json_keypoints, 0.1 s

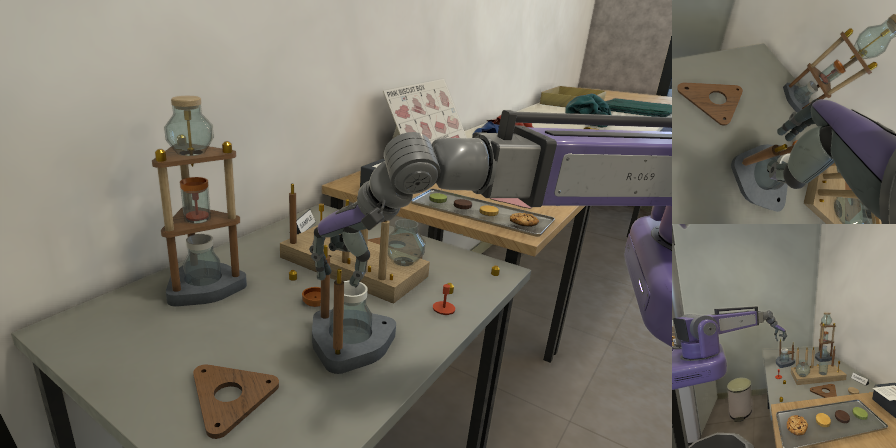R 606 259 185, -3 -5 -100, 99 -17 -2, 41, tips 15 20 122, 24 76 123, 6 76 123, -9 32 78, -18 33 69. Base. Camera 355 941 587, 32 -86 -40, -93 -36 2
{"arm": {"points": [608.6, 265.1, 304.7, 575.4, 264.6, 185.3, 635.6, 254.2, 184.3], "thumb": [14.6, 19.7, 122.0], "index": [23.5, 75.9, 123.3], "middle": [6.0, 75.6, 123.0], "ring": [-9.1, 31.6, 77.5], "little": [-18.5, 33.0, 68.7]}, "base": [0.0, 0.0, 0.000]}

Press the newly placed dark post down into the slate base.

{"arm": {"points": [603.9, 264.3, 331.8, 569.8, 265.5, 212.4, 632.5, 253.6, 211.4], "thumb": [14.7, 18.0, 121.9], "index": [23.5, 77.1, 123.3], "middle": [6.0, 76.7, 122.9], "ring": [-9.2, 31.5, 77.0], "little": [-18.2, 32.9, 68.5]}}
